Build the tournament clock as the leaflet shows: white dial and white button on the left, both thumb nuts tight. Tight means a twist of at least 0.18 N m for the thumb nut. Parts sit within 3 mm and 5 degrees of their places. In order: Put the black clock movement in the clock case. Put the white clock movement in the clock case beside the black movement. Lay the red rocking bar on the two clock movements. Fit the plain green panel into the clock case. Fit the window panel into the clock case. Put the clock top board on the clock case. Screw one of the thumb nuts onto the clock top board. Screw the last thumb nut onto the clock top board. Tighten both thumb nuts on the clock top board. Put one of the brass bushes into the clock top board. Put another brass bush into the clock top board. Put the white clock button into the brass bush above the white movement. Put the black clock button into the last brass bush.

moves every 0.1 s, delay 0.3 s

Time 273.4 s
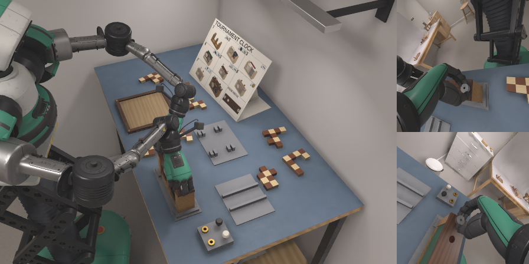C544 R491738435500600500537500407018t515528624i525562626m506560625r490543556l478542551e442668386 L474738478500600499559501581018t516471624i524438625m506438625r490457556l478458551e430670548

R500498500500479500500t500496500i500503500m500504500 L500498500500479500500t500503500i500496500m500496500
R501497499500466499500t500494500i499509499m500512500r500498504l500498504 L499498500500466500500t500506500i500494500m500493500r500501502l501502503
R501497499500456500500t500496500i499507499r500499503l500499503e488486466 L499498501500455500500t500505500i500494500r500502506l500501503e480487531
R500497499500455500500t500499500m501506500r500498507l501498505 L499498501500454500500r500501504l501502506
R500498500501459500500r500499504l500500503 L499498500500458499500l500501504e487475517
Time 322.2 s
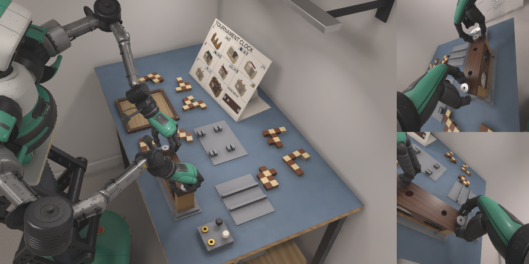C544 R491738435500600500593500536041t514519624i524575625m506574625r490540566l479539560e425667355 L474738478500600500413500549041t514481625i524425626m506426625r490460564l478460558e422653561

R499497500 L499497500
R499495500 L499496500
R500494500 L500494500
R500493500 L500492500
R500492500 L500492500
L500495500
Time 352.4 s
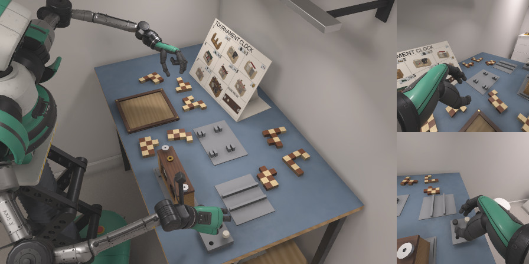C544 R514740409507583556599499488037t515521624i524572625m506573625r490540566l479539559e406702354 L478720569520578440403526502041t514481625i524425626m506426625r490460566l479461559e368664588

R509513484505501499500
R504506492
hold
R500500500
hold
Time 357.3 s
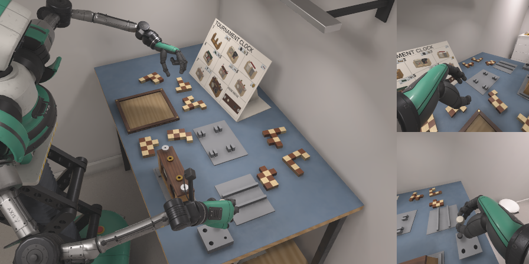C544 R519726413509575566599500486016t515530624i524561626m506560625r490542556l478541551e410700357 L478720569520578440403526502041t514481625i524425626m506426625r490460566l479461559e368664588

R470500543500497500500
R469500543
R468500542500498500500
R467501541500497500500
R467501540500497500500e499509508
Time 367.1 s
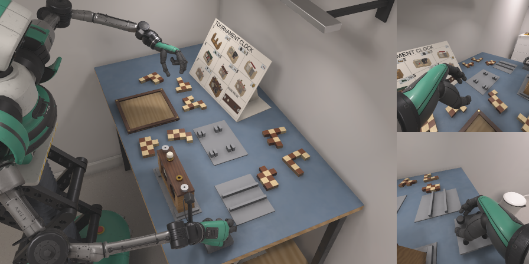C544 R519760417509574566599500486038t515520624i524573626m506573625r490540566l478540559e410710365 L478720569520578440403526502041t514481625i524425626m506426625r490460566l479461559e367664588

Rt500504500i500494500m500495500
Rt500504500i500494500m500495500
Rt500504500i500494500m500495500
Rt500504500i500494500m500495500
Rt500499500i500499499m500495500
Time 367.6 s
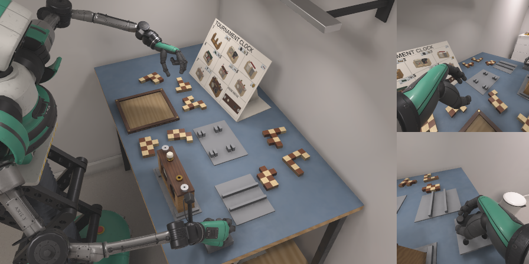C544 R519760417509574566599500486024t515526624i524564626m506566625r490540566l478540559e410710365 L478720569520578440403526502041t514481625i524425626m506426625r490460566l479461559e367664588

Rm500495500
Rm500495500
Rt501507498i499495499m500500499
Rt501512498i499493499m500499499r500500497l501500498
Rt501512498m500498498
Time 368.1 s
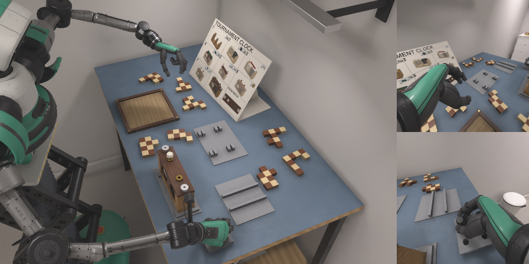C544 R519760417509574566599500486019t515526625i524561625m506559625r490540566l478540559e410710365 L478720569520578440403526502041t514481625i524425626m506426625r490460566l479461559e367664588

Rt501512497i499493498m499496498r500500497l501500497
Rr500500497
Rl500500498
Rt501510498r500500497l500500498
hold
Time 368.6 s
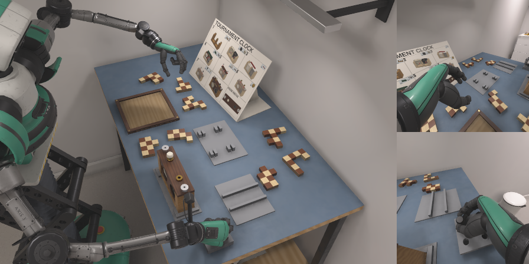C544 R519760417509574566599500486016t515529624i524560626m506559625r490540563l479540557e410710365 L478720569520578440403526502041t514481625i524425626m506426625r490460566l479461559e367664588

Ri498492498r500500497l500501498
hold
R501499500
R501499499m500498499r499501498l500501498
hold
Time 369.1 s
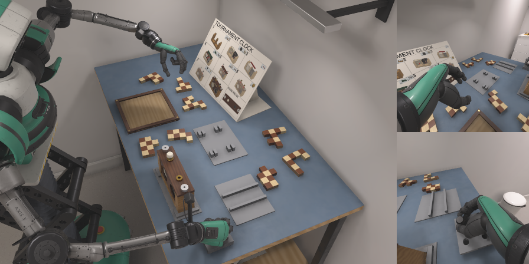C544 R519760417509574566599500486015t514529625i524560626m506558625r491540559l479540553e410710365 L478720569520578440403526502041t514481625i524425626m506426625r490460566l479461559e367664588

hold
Rt501511497i499492497r500501499
hold
R500496500
R500489500r500502499
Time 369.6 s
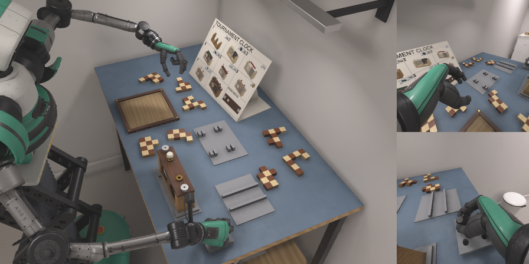C544 R519760417509574566599500486016t514528625i524560626m506558625r490541557l478541551e410710365 L478720569520578440403526502041t514481625i524425626m506426625r490460566l479461559e367664588

R500482500
R500479500
R498474504t502513497i498491497m500497499
R492467510t503511497i498492497m501498499
R486462516500499500500
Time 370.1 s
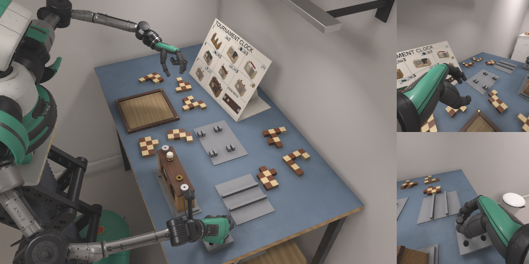C544 R519755417510574566599500486015t514529624i524559626m506558625r490543556l478541551e410708363 L478720569520578440403526502041t514481625i524425626m506426625r490460566l479461559e367664588

R481461520500498500500t503513497i498491497
R479460522t503514496i498490496m500497499
R479459523501497500500t503515496
R478461523i497489496
R477463523500497500500
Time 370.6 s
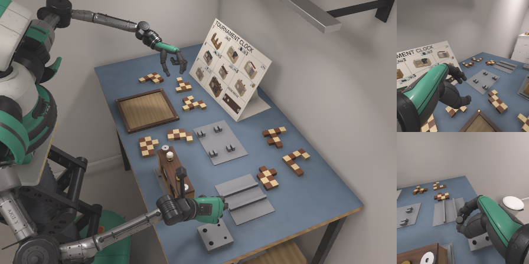C544 R513736424509575566599499487015t514529624i524559626m507558624r490543556l478541551e407705358 L478720569520578440403526502041t514481625i524425626m506426625r490460566l479461559e367664588

R473473525500497501500t504514496
R467490529500496501500e495499496
R465504529500496500500
R467509524500496500500
R476513517t503512497i498489496m500498499
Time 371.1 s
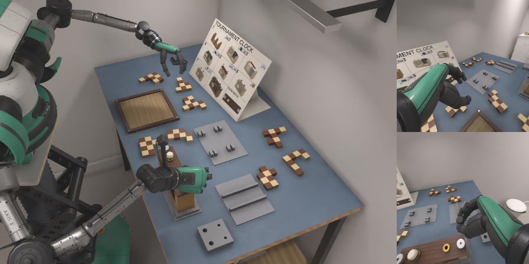C544 R499719436506574566600499491014t514529624i524560626m507558625r490543556l478541551e406702354 L478720569520578440403526502041t514481625i524425626m506426625r490460566l479461559e367664588

R488517508t503510498i499490497m500499500
R496514502
R500507500501499500500i498491497
hold
hold
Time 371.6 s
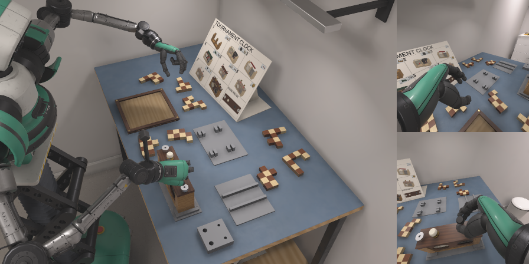C544 R487725446504575566600499495015t514529624i524560626m507558625r490543556l478541551e401705354 L478720569520578440403526502041t514481625i524425626m506426625r490460566l479461559e368664588

hold
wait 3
R500500500500500502500
R500501500501500503500
R500501500501500503500
R500502499501500503500
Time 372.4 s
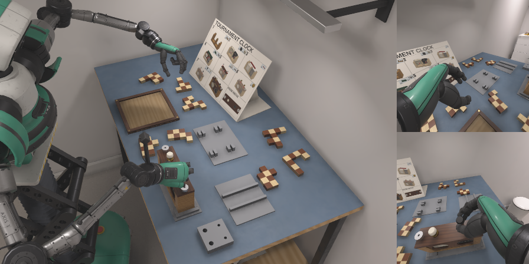C544 R487726446503574567600499496015t514529624i524560626m507558625r490543556l478541551e401705354 L478720569520578440403526502041t514481625i524425626m506426625r490460566l479461559e367664588

R500502499501500503500
R500501500501500503500
R500501500501500504500
R501501500501500504500
R501501500502500503500
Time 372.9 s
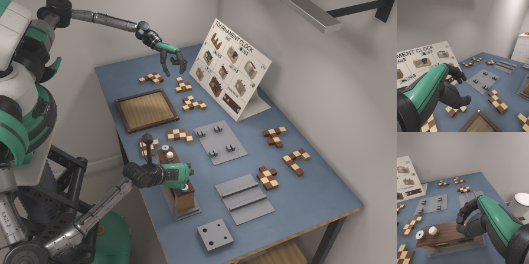C544 R487727445499573568600505496015t514529624i524560626m507558625r490543556l478541551e402705354 L478720569520578440403526502041t514481625i524425626m506426625r490460566l479461559e367664588

R500502500502500503500
R499502499501500503500
R500502499501500503500
R500503500
R500504500500500501500
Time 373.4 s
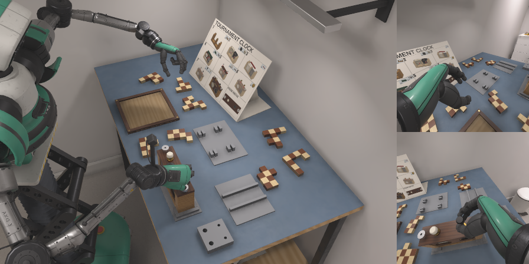C544 R487728446494571570599512497015t514529624i524560626m507558625r490543556l478541551e403705355 L478720569520578440403526502041t514481625i524425626m506426625r490460566l479461559e367664588

R500505500
R500505500
hold
hold
Rt504510498m499500500
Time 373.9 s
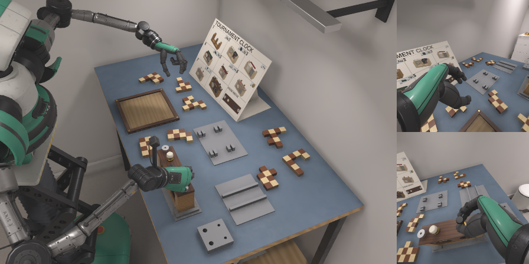C544 R487730446492570571599515497015t514529624i524560626m507558625r490543556l478541551e403705355 L478720569520578440403526502041t514481625i524425626m506426625r490460566l479461559e367664588

hold
hold
R500504500
R500508500
R500510500
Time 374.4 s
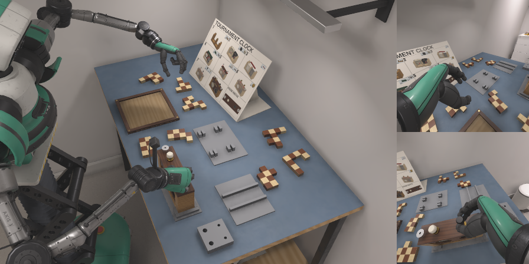C544 R487730446492570571599515497015t515529625i524560626m506558625r490543556l478541551e403706355 L478720569520578440403526502041t514481625i524425626m506426625r490460566l479461559e367664588

R500509500
hold
hold
hold
hold
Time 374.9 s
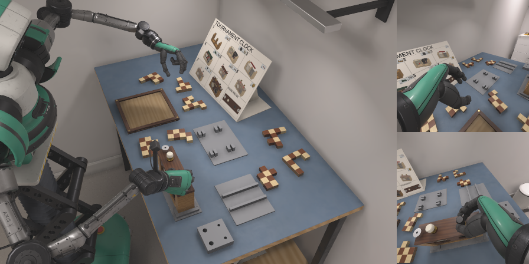C544 R487734446492570571599515497015t515529625i524560626m506558625r490543556l478541551e402707356 L478720569520578440403526502041t514481625i524425626m506426625r490460566l479461559e367664588

R499501500t502510497m501500500
hold
hold
hold
Rt501508498i499493498
Rt501503499i500498499
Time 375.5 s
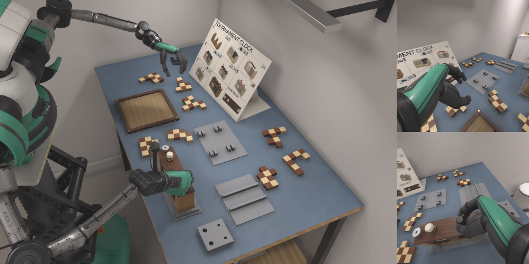C544 R487735446492570571599514497015t515529624i524560626m506558625r490543556l478541551e402707356 L478720569520578440403526502041t514481625i524425626m506426625r490460566l479461559e368664588

Rt500499500i500501500
Ri500501500m500502500
Rt500498500i499502500m500503500
Rt500498500i499502500m500504500
Rt501495500i500507500m500509501r500499501l500499501
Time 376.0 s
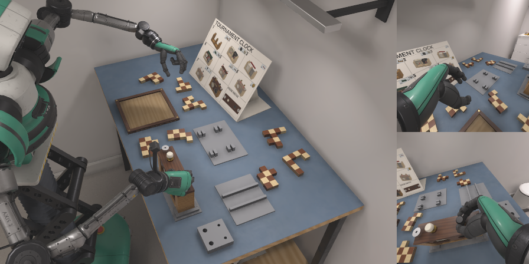C544 R486735446492570571599515497017t514527624i524561626m507558625r490543556l478541551e402707356 L478720569520578440403526502041t514481625i524425626m506426625r490460566l479461559e368664588

Rt501490500i500512500m500517501r500499502l501498503
Rt501486500i500516500m499521501r500498506l500498505
Rt500485500i500516500m500518500r500499504
Rt500491500m500510500r500499507
Rt500497500r500499505l501500502
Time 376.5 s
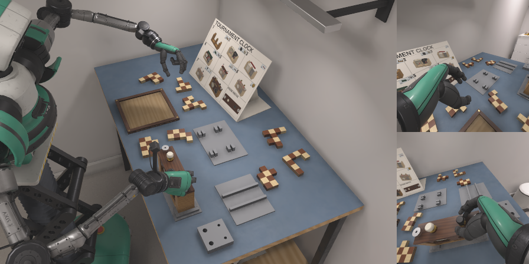C544 R486735446492570571599515497037t515519624i524571626m507571625r490542557l479540553e402707356 L478720569520578440403526502041t514481625i524425626m506426625r490460566l479461559e367664588

Rr500499503
Rr500500502l501500502
Rl500500502
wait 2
Rl500500501
R500499499
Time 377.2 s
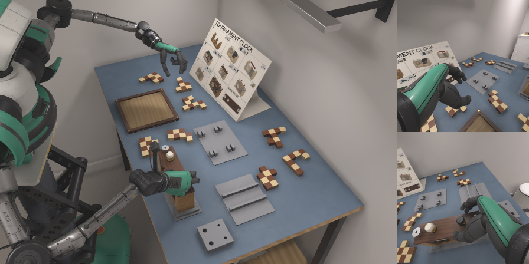C544 R487735446492570571599515497061t515509624i524584626m506585625r490540566l479539559e402707356 L478720569520578440403526502041t514481625i524425626m506426625r490460566l479461559e367664588

R500494494
R501489490
R501483489
R501479488
R499475478
R497474469
R496476462
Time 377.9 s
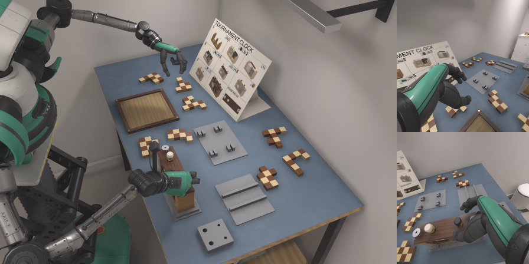C544 R487730442492570571599515497061t515509624i524584626m506585625r490540566l479539560e401705354 L478720569520578440403526502041t514481625i524425626m506426625r490460566l479461559e367664588

R495479462
R496484469
R498489479
R499494490
hold
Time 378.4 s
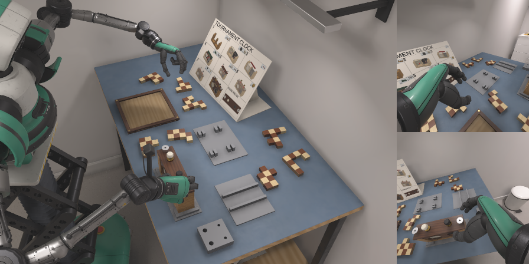C544 R485718426492570571599514496061t515509624i524584626m506585625r490540566l479539560e396693343 L478720569520578440403526502041t514481625i524425626m506426625r490460566l479461559e368664588

hold
hold
hold
hold
hold
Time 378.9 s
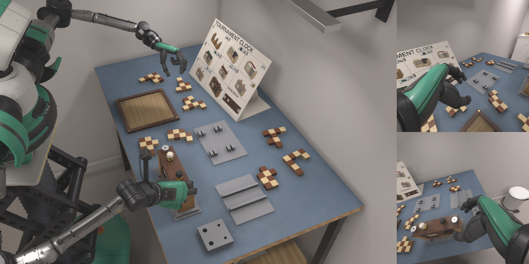C544 R485715420492570571599515497061t515509624i524584626m506585625r490540566l479539560e393689340 L478720569520578440403526502041t514481625i524425626m506426625r490460566l479461559e367664588

hold
hold
hold
hold
hold
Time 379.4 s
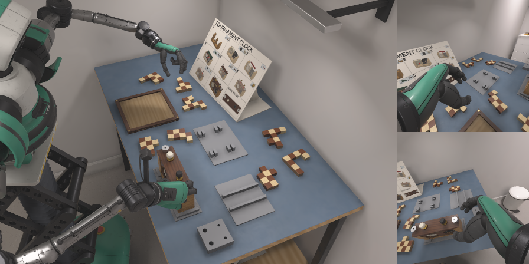C544 R485715420492570571599515497061t515509624i524584626m506585625r490540566l479539560e393690341 L478720569520578440403526502041t514481625i524425626m506426625r490460566l479461559e368664588

done
